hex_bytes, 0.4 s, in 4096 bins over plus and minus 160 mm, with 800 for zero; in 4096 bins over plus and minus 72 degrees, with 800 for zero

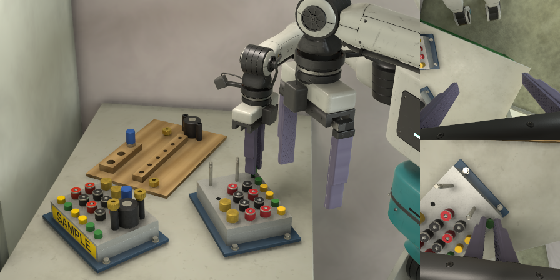R 107 810 1383, 0 100 1, 53 -1 85, 16. L 155 550 909, 0 100 0, 40 0 -91, 128. Base. Camera 894, 0 47 88, 100 -1 0

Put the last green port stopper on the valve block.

7FE802877800800800EFF800800800800800800000800800800
